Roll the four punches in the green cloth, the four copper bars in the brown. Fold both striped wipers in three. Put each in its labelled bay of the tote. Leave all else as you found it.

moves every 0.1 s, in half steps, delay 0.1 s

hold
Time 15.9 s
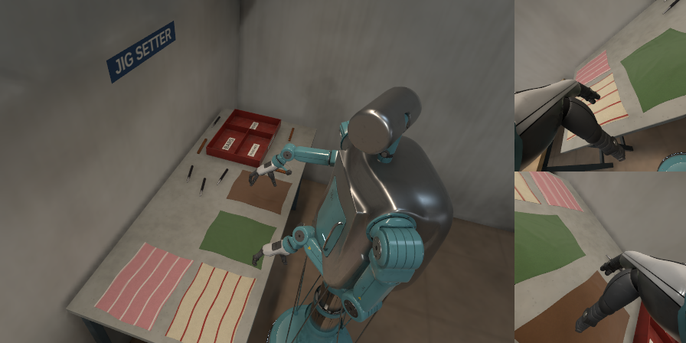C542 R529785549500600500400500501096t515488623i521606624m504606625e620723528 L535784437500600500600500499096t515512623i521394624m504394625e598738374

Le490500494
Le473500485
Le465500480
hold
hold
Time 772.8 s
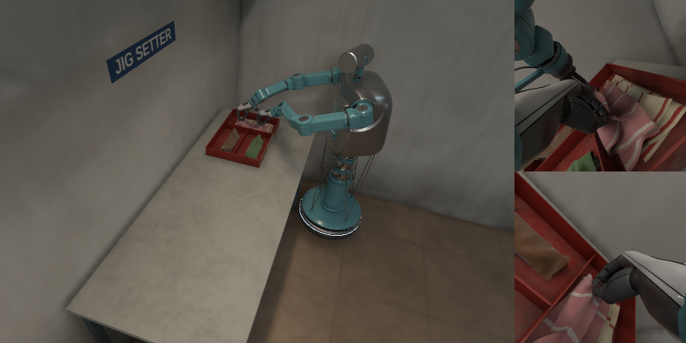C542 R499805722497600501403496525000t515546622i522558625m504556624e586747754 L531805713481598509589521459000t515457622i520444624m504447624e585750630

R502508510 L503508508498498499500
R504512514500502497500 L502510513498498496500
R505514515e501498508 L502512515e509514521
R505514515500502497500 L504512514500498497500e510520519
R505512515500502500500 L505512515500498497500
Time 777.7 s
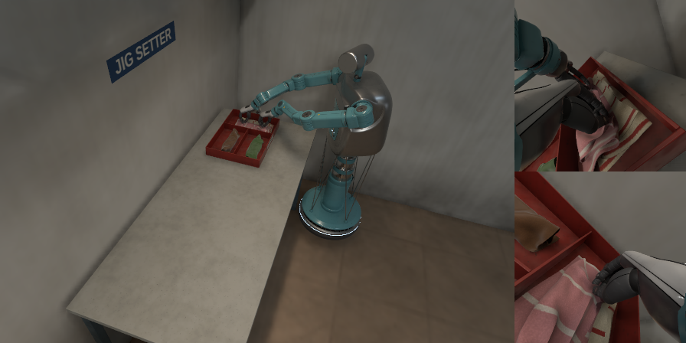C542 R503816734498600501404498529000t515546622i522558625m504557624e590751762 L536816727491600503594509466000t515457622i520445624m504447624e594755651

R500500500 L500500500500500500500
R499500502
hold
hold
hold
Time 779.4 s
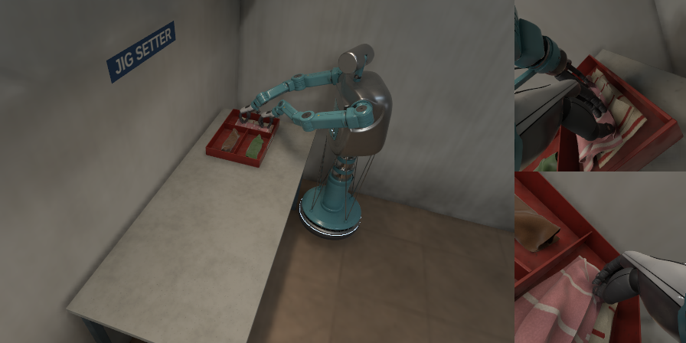C542 R503816733498600501404498529000t515546622i522558625m504557624e590751762 L538816725494600502594506466026t515476625i521435625m504435625e593755650

L504500498498500499500t500505499i500497500m500497500
L504502498t500507499i500494500m500494500
L504500498500500497500i500496500
L505500497t501507500i500495500m500495500
L504500498500500497500
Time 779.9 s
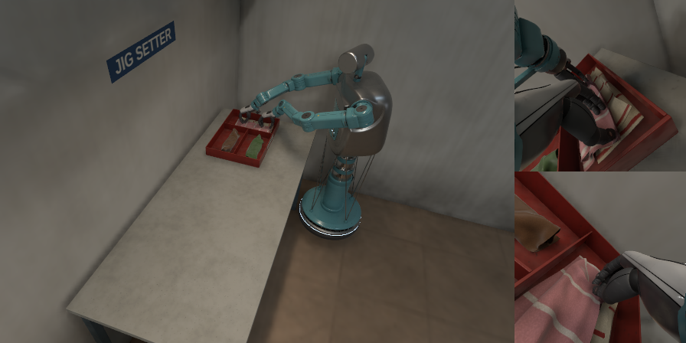C542 R503816733498600501404498529000t515546622i522557625m504557624e590751762 L539816725496600502594505466042t515484623i521427625m504427625e593755649

Lt500503501i500498500
Lt500501501m500499500
Lt500499501i500501500m500501500
Lt500491499i500505499m500503499
Lt501484498i499509498m500505498
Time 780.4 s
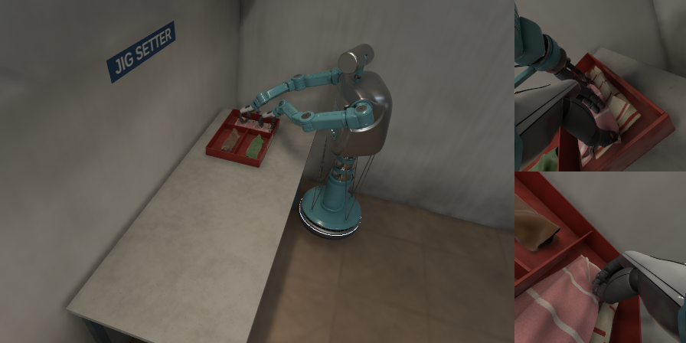C542 R503816733498600501404498529000t515546622i522558625m504557624e590751762 L540816725497600502594503466049t515488624i521424625m504424625e592755649

R499500502t502513494i498489495m500496498 Lt500498500i500496500m500497500
R496500502t501503499i499494498m500499500 L500502500498500499500i500493501
R493500502498500499500t501490502i499502500m500504501 L500502500497500497500
R494500500t500486503i500504501m500505502 L500502500
R494500500t500485502i500506501m500506501
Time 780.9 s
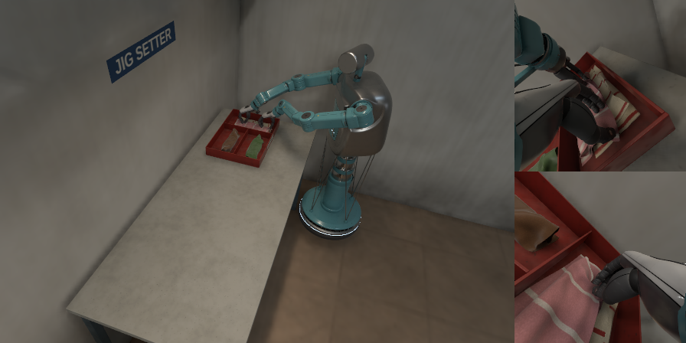C542 R502816734499600500404499529000t515544622i521558625m504558624e589751761 L540817724498600501594502466045t515483624i521423625m504423625e593755649

R494500500i500506501m500505500 L500502500
R493498502
R493500502t500496500i500504500m500504500
R493500502t500496500i500504500m500504500
R493500502t500496500i500504500m500504500
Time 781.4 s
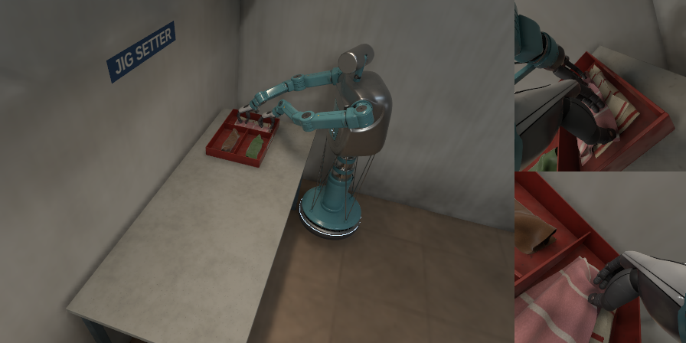C542 R501816734499600500404499529022t515529624i521565626m504565625e589751759 L540817725498600500594502466047t515484624i521423625m504423625e593755650

R495500503t500496500i500504500m500504500
R494500500498500499500t500496500i500503500m500504500
R494500500t500496500i500504500m500504500
R494500500t500496500i500504500m500504500
R495500503t501496500i500504500m500504500
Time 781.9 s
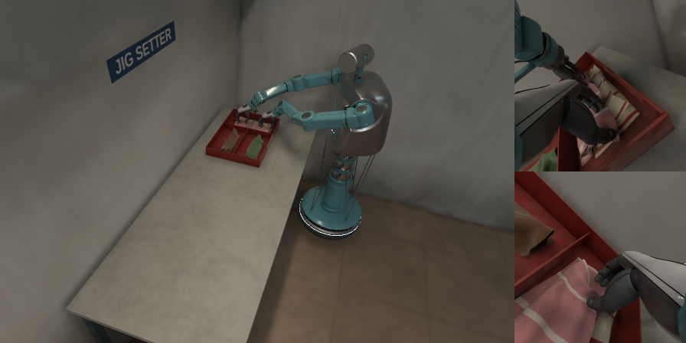C542 R499816734500600499404500529034t515523624i521571626m504571625e588751757 L540817725498600500594502466047t515484624i521423625m504423625e593755650

R495500503t501496500i500503500m500504500
R495500503i500502500
Rt500498500
R498498499
hold
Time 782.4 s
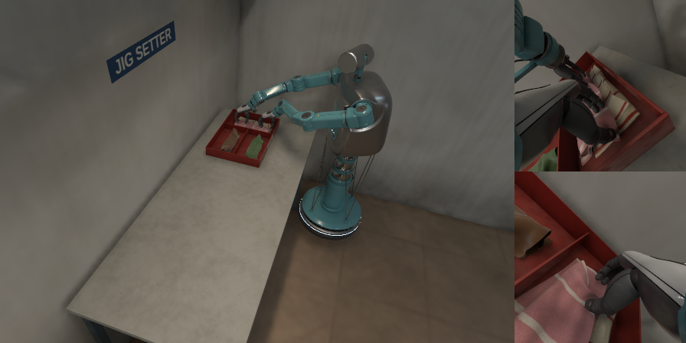C542 R498816735500600499404500529043t515518624i521576626m504576625e588751756 L540817724498600500594502466047t515484624i521423625m504423625e593755650

hold
hold
R500494500
R500486500502502501500
R500472497502502504500
R501460496503500505500
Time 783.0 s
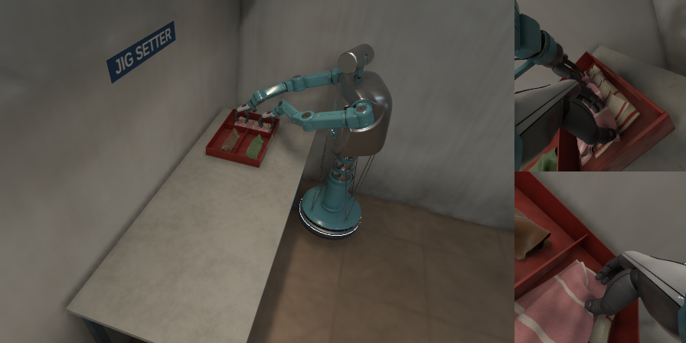C542 R498815735499600500404499529044t515518624i521576626m504576625e588750756 L540817724498600500594502466047t515484624i521423625m504423625e593755650

R501454493503500508500
R499456489503502508500
R500458484503502508500
R501460480503502508500
R502470483502502507500
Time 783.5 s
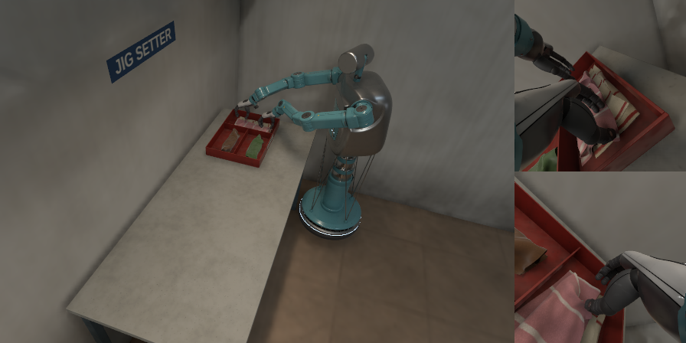C542 R498804733492600503405492530044t515518624i521576626m504576625e588747761 L540817724498600500594502466047t515484624i521423625m504423625e593755650

R501482487
R500492494502500501500
hold
hold
Ri500501500
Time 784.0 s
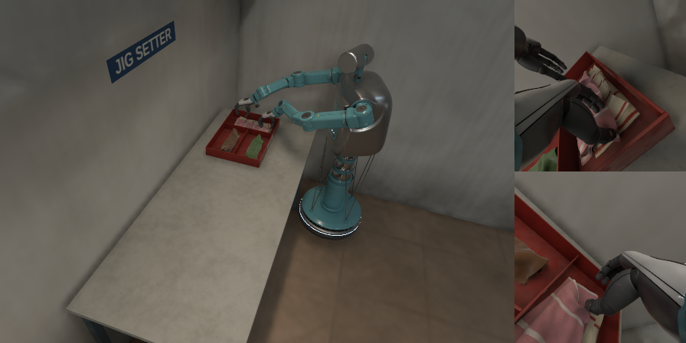C542 R498799730489599504406488531044t515518624i521576626m504576625e587746761 L540817724498600500594502466047t515484624i521423625m504423625e593755650

Rt515505501i500510500m500504501
Rt541527493i502535495m500521503
Rt551549477i504553483m500547498
Rt536564461i505549476m500560485
Rt500564454m501547480
Rt487541470i502513489
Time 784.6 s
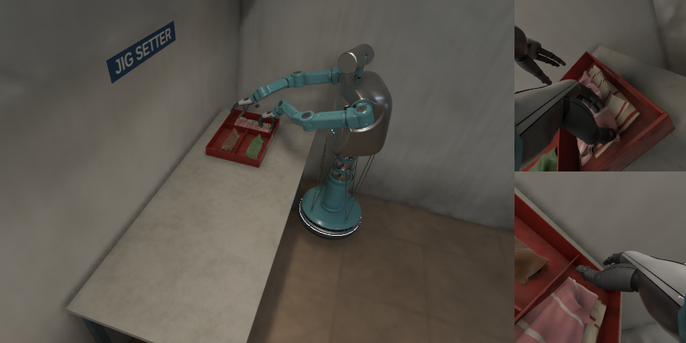C542 R498799730489599504406488531048t571562604i525628612m504623624e587746761 L540817725498600500594502466047t515484624i521423625m504423625e593755650

Rt488518487i500507493m500510491
Rt495502500i496493507m500499500
Rt497487509i491463524m499458518
Rt490473513i491430528m500411502
Rt479460508i495425515m502407465
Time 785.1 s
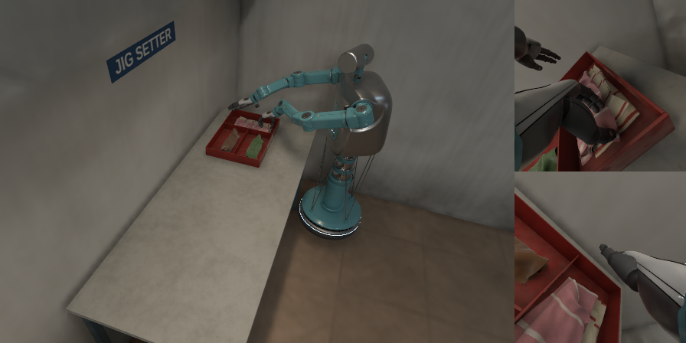C542 R498799730489599504406488531019t557599579i522629611m504636616e587746761 L540817725498600500594502466047t515484624i521423625m504423625e593755650

Rt468455496i500443501m502443453
hold
Rt486484494i500491498
Rt495495498i500496499m501500494
Rt498498499i500498499
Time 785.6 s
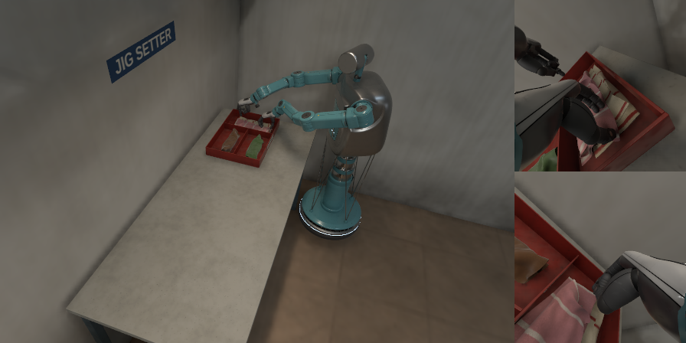C542 R498799730489599504406488530000t526548582i517551625m506543580e587746761 L540817725498600500594502466047t515484624i521423625m504423625e593755650

R500504500
R498512499t498498500m500500499
R497524497
R495534496t499500500e501506487
R497538497i500502501 L500502500
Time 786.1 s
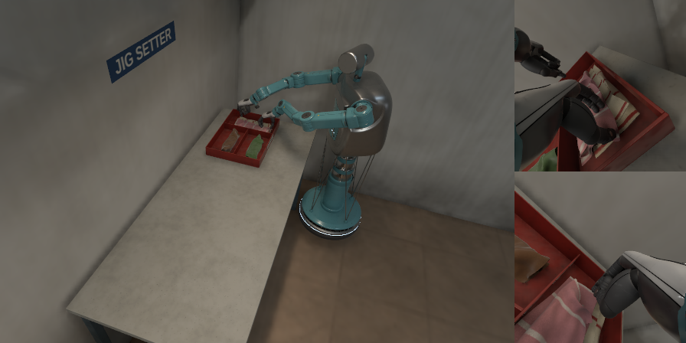C542 R497802730489599504406488530000t522544580i518546624m506544575e587747760 L540817725498600500594502466047t515484624i521423625m504423625e593755650

R496538499499500502500i500502501
R495540496
R495536496i499501500
R497528497
R498518499
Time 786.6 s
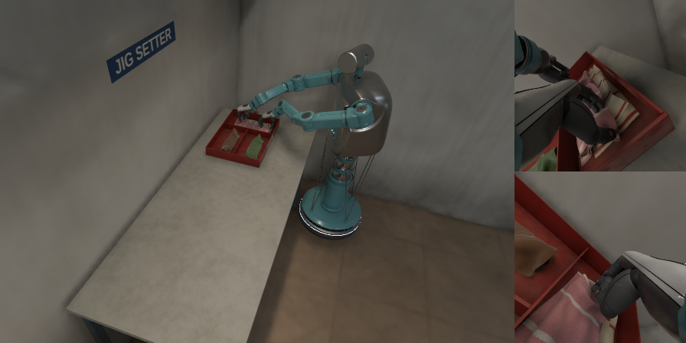C542 R496811729489599504406488531000t521544580i518547624m506544575e587750755 L540817725498600500594502466047t515484624i521423625m504423625e593755650

R499508502
hold
Ri500502501
hold
hold
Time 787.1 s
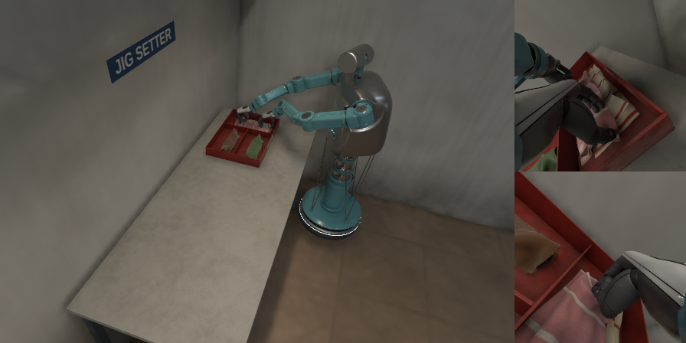C542 R496814729488599504406488531000t521544580i518546624m506544575e588751754 L540817725498600500594502466047t515484624i521423625m504423625e593755650

R498502499
R498506499
R498508499
R500508500
R500506500
